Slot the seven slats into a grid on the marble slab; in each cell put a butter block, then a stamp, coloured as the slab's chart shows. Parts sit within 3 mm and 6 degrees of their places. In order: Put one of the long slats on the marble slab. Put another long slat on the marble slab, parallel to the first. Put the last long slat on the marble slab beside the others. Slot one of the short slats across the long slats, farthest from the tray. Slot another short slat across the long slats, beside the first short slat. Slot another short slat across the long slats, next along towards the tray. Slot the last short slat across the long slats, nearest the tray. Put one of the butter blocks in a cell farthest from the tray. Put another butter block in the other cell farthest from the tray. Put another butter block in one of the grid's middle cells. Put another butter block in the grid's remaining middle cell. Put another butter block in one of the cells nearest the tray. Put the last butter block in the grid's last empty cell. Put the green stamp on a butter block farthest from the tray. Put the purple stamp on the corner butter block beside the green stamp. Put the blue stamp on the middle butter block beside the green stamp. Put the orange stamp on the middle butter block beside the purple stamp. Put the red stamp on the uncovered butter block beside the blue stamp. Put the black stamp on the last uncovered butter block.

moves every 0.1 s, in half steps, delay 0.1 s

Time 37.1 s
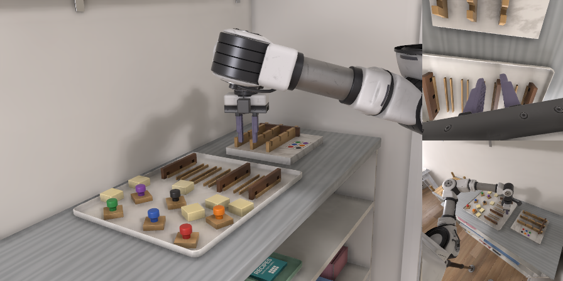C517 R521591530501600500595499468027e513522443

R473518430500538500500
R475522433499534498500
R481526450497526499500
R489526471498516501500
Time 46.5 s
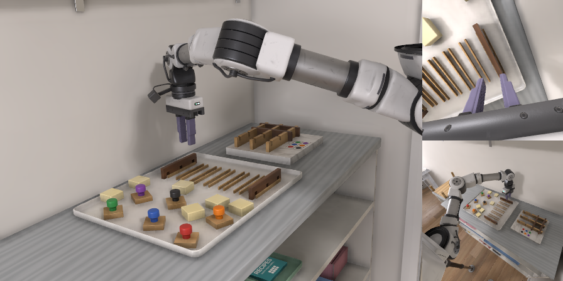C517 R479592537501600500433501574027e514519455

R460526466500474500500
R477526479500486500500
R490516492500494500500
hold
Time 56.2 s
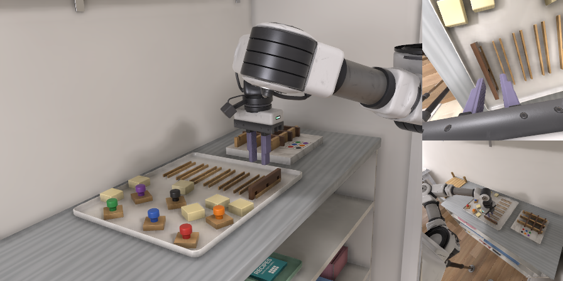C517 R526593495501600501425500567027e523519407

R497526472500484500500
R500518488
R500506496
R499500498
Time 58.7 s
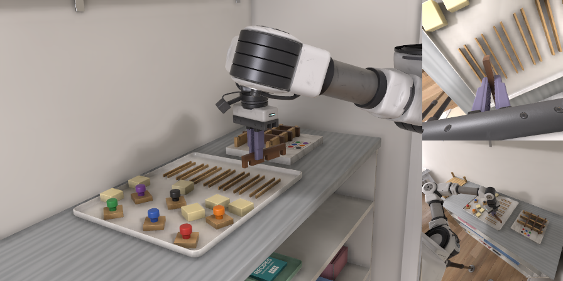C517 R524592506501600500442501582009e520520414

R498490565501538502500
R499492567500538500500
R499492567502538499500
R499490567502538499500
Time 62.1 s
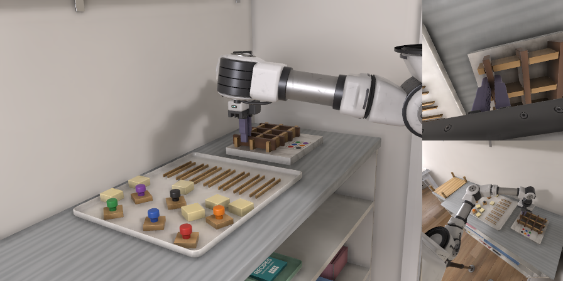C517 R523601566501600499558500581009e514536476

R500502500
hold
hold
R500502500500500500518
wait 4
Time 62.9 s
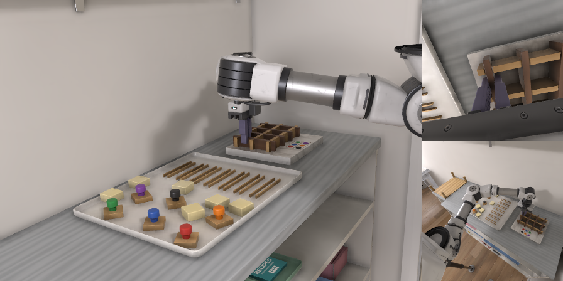C517 R523602566501600499558500581013e514536476

hold
hold
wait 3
R498480497
R493462488
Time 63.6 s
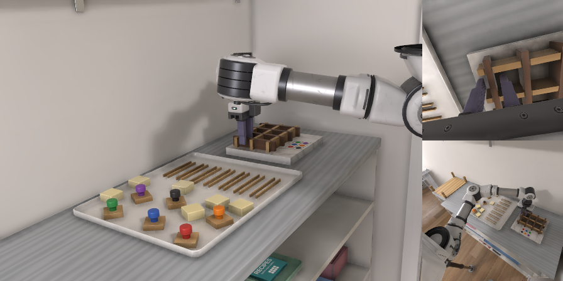C517 R523602566501600499558500581027e514536476

R477456463500498500500e490484461
R459462438500496500523
R445474419
R440484410500496500500
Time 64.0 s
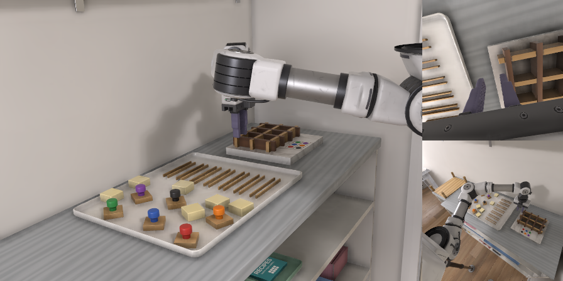C517 R517593557501600500557500582027e512533469

R439492406
R439496406500496500500
R438498407500496500500
R438498407500494500500
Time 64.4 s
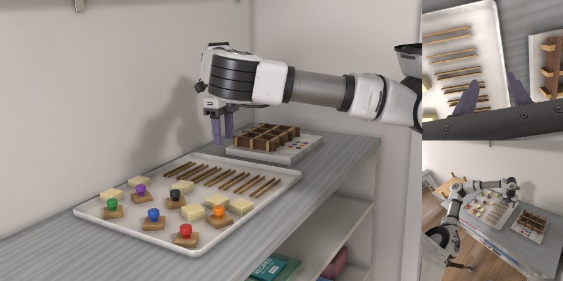C517 R504592537501600500555499584050e510532449

R438498407
R438498407499496498500
R438502407497496499500
R439506408498494501500
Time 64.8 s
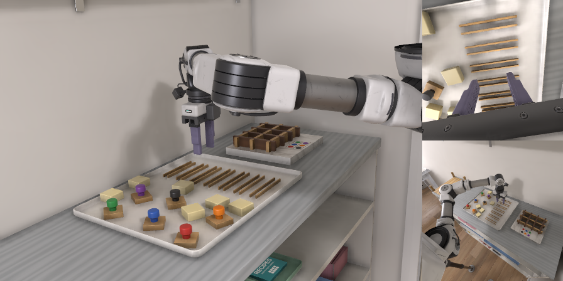C517 R491591518502600501552499585050e512532432

R446516416
R453524428500496500500e512522448
R468528452
R481526474
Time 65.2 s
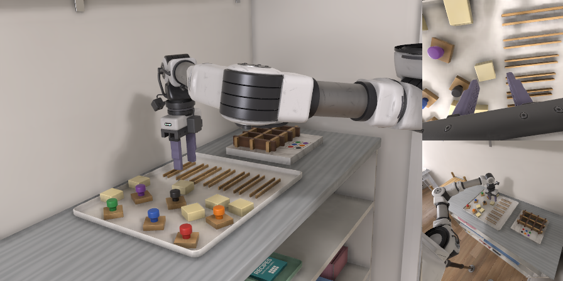C517 R480595501501600500549499587050e514534419

R492516491
hold
hold
hold
R501518502
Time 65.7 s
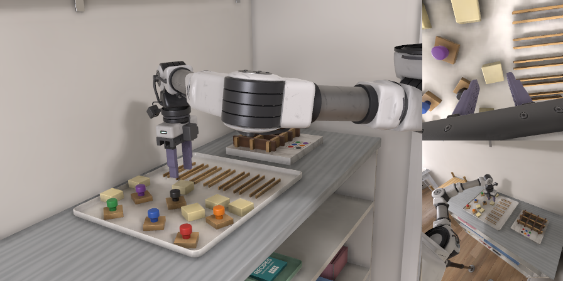C517 R478598499501600500549499587050e515536417

R501536502
R500540500
R500532500500500500497
R500520500
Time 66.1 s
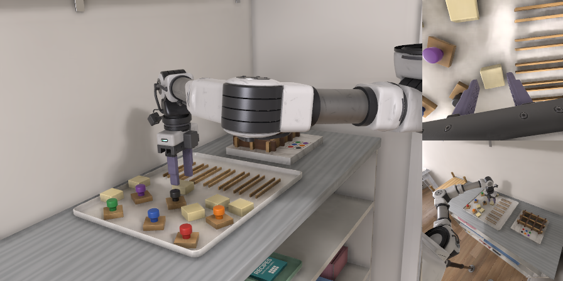C517 R478603499501600500549499587050e514539417

R500510500
R500504500500500500497
hold
R500500500500500500497
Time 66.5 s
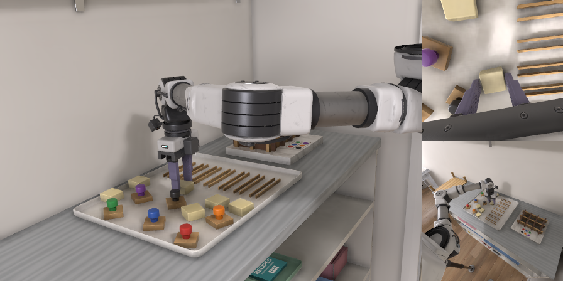C517 R479606499501600500549499587044e514540417

hold
R500498500500500500497
hold
R500500500500500500497
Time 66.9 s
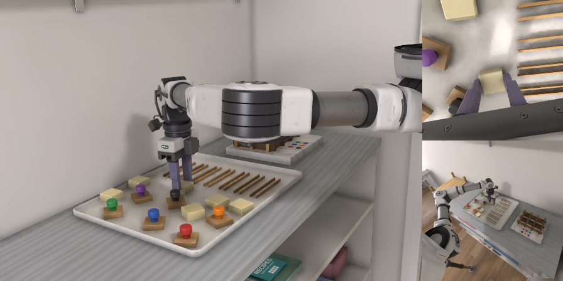C517 R479606499501600500549499587039e514540417

hold
hold
R500478500
R502454503
R515444521
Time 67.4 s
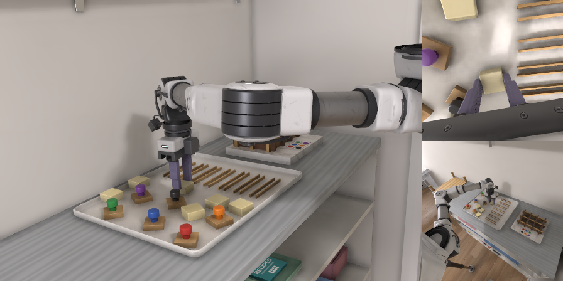C517 R479605499501600500549499587038e514540417

R531450547500502500500
R549460571
R557472585500502500500
R562482593500504500500
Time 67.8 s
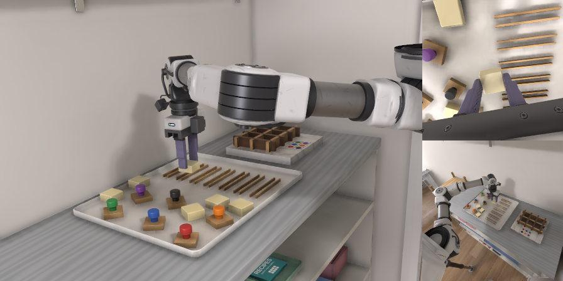C517 R484594508501600500550499587038e513534422

R563490595500504500500
R565492594500504500500
R565490594
R563488595500502500500e497498586
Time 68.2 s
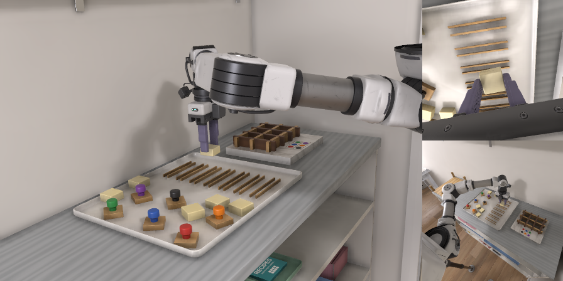C517 R498592527501600500552500585038e511531438

R563488595500504500500
R565488594
R565488594502504499500
R565488594
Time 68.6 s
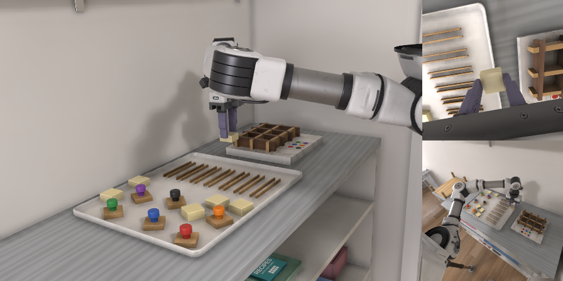C517 R511589547501600499554500584038e511530457

R563488595
R563488595500504500500
R565490594
R565496594501504502500
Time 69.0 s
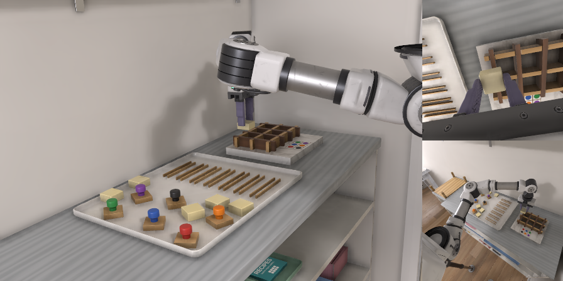C517 R524587567501600499556500583038e516529477

R564502592
R557512585502504499500
R550520573
R533528550
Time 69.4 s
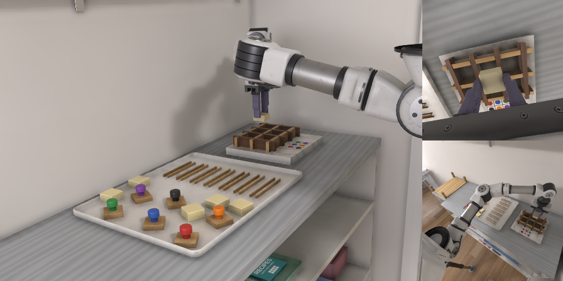C517 R538587586501600499558500582038e526530497

R520526528
R506516510
hold
hold
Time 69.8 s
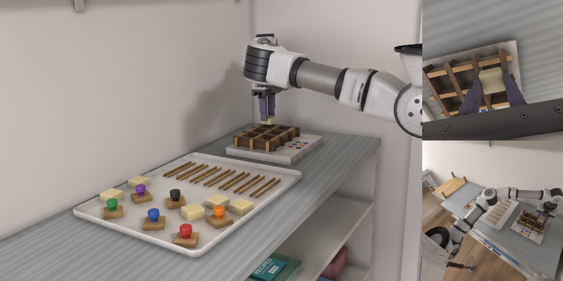C517 R542592593501600499558500581038e530533504

hold
R498508501501500502500
R498516501
R497522499501500502500
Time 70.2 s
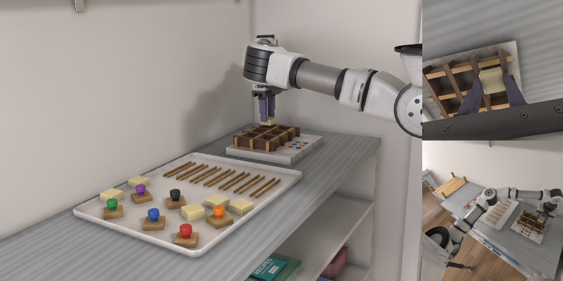C517 R542593593500600500558500581038e530534504

R497520499
R500516500
R500512500
hold
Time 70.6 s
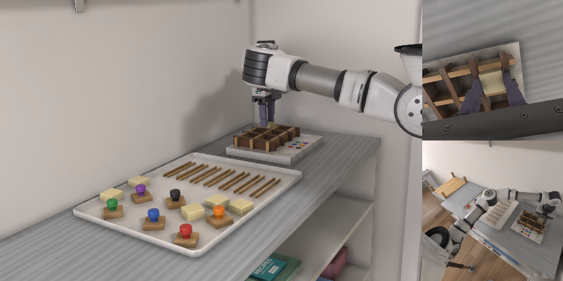C517 R542597593500600500558500581038e529535504

R500502500
hold
hold
hold
R500500500500500500512
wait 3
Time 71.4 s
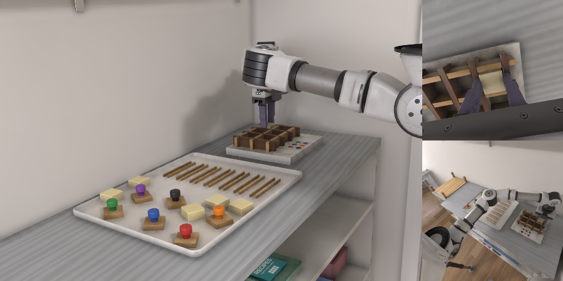C517 R542598593500600500558500581038e529536504

hold
hold
R500480496
R496462486
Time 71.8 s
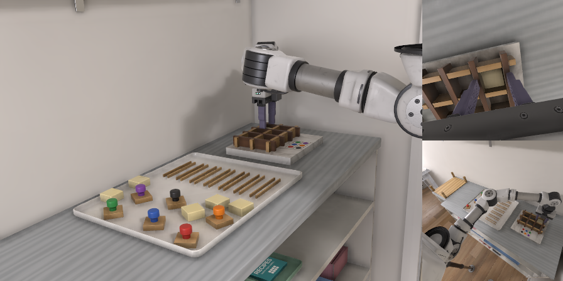C517 R542598593500600500558500581050e529536504

R489456455500502500500
R482464424
R475476403500504500500e447484410
R473488392
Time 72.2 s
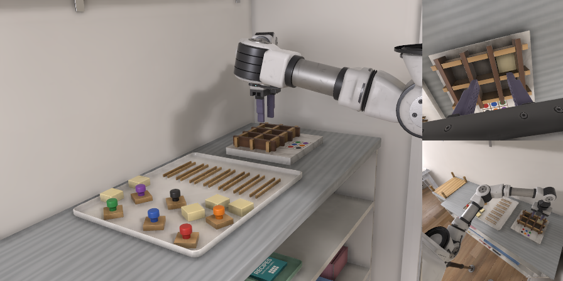C517 R539589582500600501559500581050e524531495

R473498387499504498500
R473502387497506499500
R473504387
R473504387499504498500
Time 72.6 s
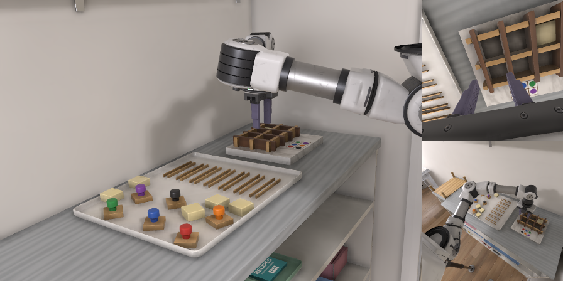C517 R534588559500600501562500578050e515529473

R473504387499504498500
R473504387500504500500
R473506387498504501500
R473506387497506499500
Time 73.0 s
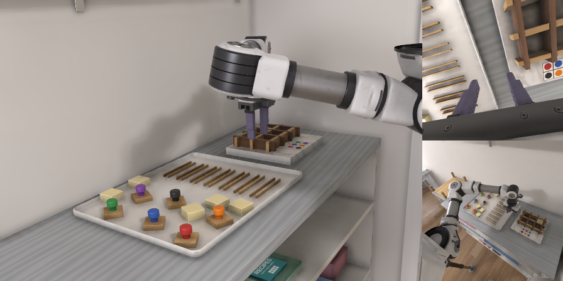C517 R528589536500600501564499577050e511528449

R473504387e511514385
R473504387499504498500
R474504389499504498500
R474504389500504500500
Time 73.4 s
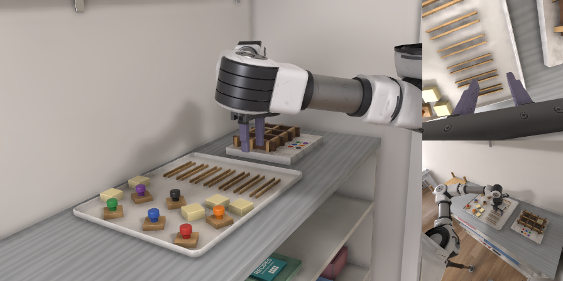C517 R523589512501600501567499574050e513530425

R474504389498504501500
R473504387497504499500
R474506389499504498500
R475510391499504498500
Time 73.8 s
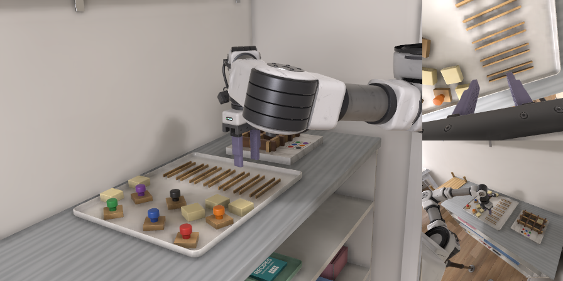C517 R517590489501600501569499572050e523533401

R476518400500504500500
R480524414498504501500
R486528443
R492526468
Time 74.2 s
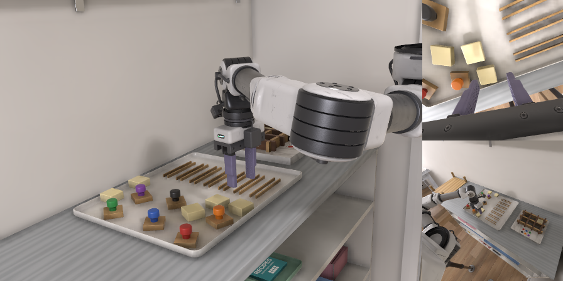C517 R513594469501600501571499570050e536537383

R497518488499500498500
hold
hold
hold
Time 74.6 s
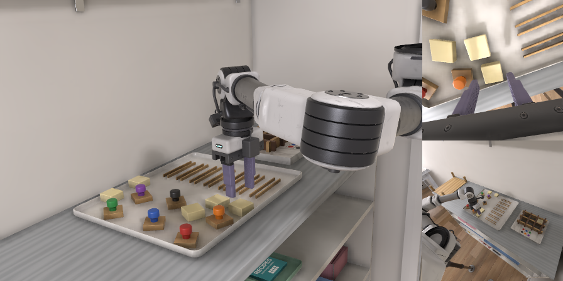C517 R512597467501600501571498570050e539539380

R500518500
R500534500500502500500e497524499
R500538500
R498532501500500500497
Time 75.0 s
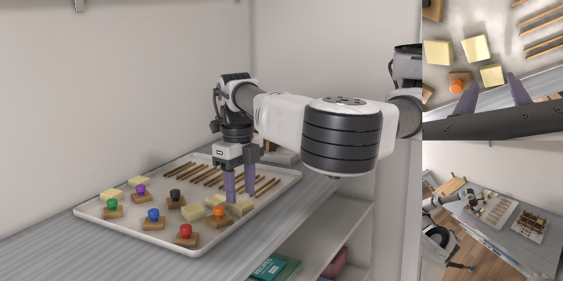C517 R512602467501600501572498570050e539541380

R500522500
R500510500
R500504500501500502497
hold
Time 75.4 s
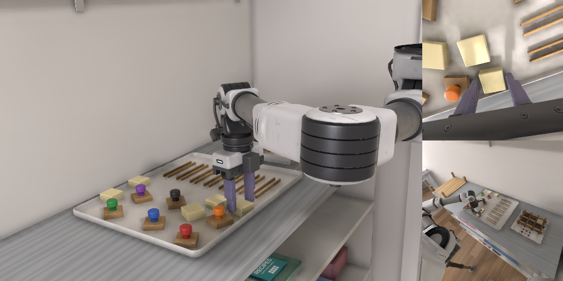C517 R512605467501600501571499570045e538544380

R500500500500500500497
hold
R500500500500500500497
hold
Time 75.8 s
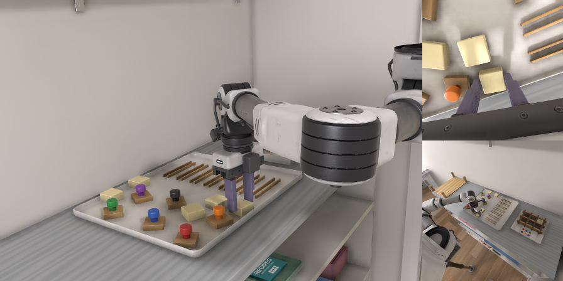C517 R512605467501600501571499570040e538544380

R500500500500500500497
hold
hold
R500478500
R502456503
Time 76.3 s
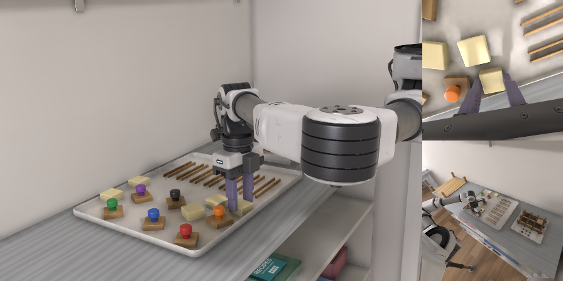C517 R512605467501600501571498570038e538544380

R509446525500498500497
R518450552
R528460579500498500500
R532472598500496500500
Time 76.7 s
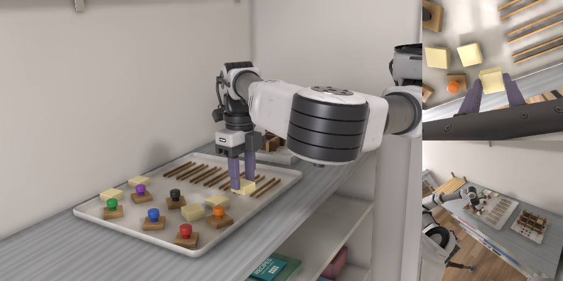C517 R514595474501600501571499571037e535538384

R536484607500496500500
R537490609500496500500e435488601
R538492608500496500500e443488606
R538492608500496500500e451484608
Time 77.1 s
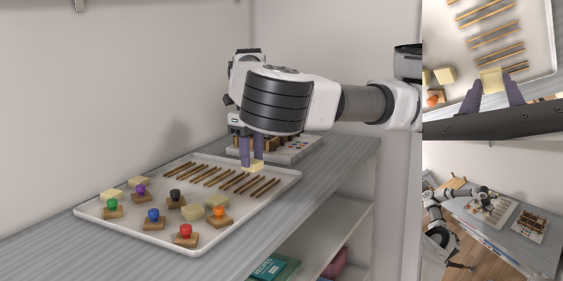C517 R522591496501600500569499573037e522533403

R538490608501496502500e461482611
R538490608503494501500
R538490608
R538490608502496499500
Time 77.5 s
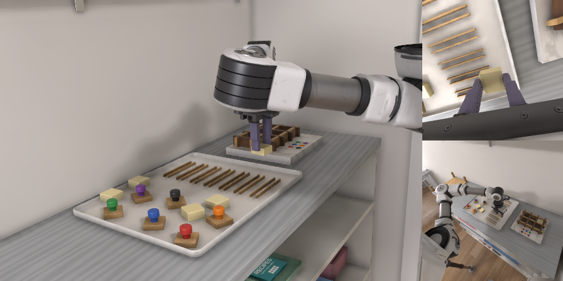C517 R530589519501600500566499575037e513530427

R538488608500496500500
R537488606500496500500
R537488606500496500500
R537490606502496499500
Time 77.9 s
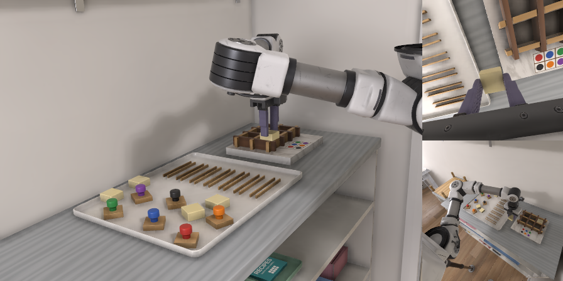C517 R538587541501600499564500577037e511527452

R538490608503496501500e521502607
R538492608503494501500e528506607
R538496608
R536502605500496500500
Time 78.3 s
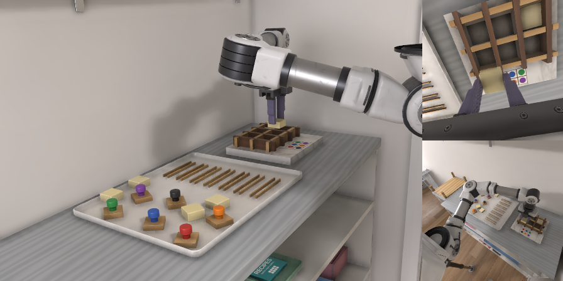C517 R546586564501600500561500579037e516527475

R533514595500496500500
R527524582
R517528558503498501500
R508526532
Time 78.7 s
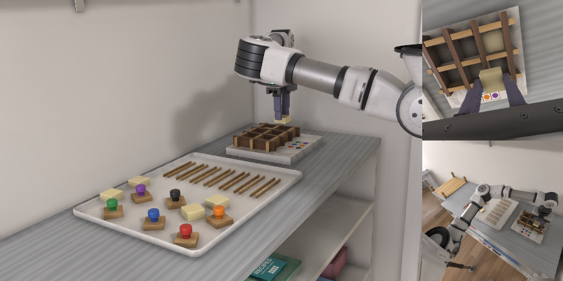C517 R553589583501600499559500581037e525529495

R502516511
R499506503500500500500
hold
hold
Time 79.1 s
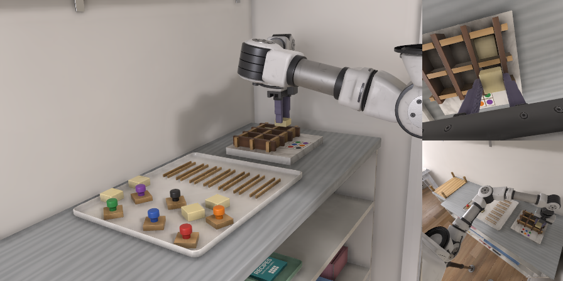C517 R553592585501600499559500581037e527531499

R499508498
R499516498
R498520501
R498520501
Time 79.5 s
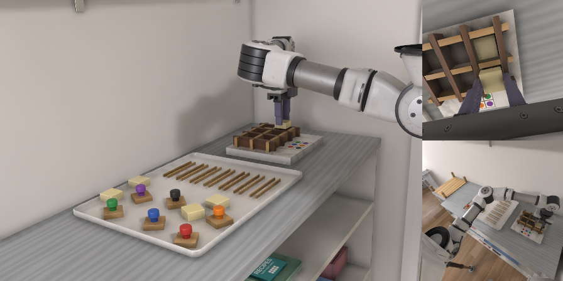C517 R553594585501600500559500581037e527532499

R500516500
R500512500
R500506500
hold
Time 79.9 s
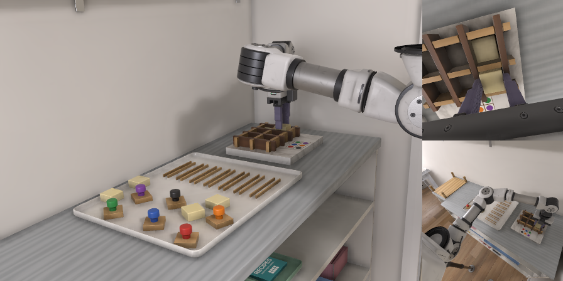C517 R553597585501600499559500581037e526534499

hold
R500500500500498500513
hold
hold
hold
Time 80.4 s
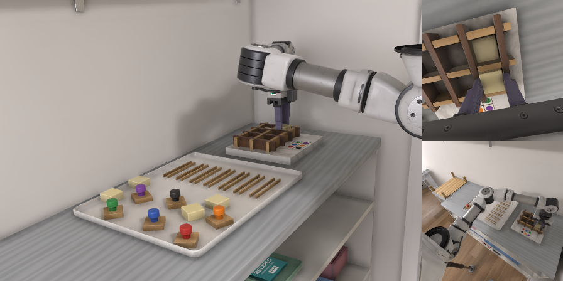C517 R553597585501600499558500581044e526534499

hold
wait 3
R497482495
R492464486500502500500
R479456462500506500500
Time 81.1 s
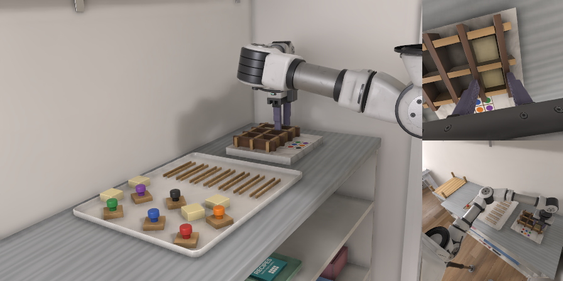C517 R553596585501600499558500581050e526533499

R463464433500508500500
R452478415500510500500
R447488406500512500500
R446496402497512499500
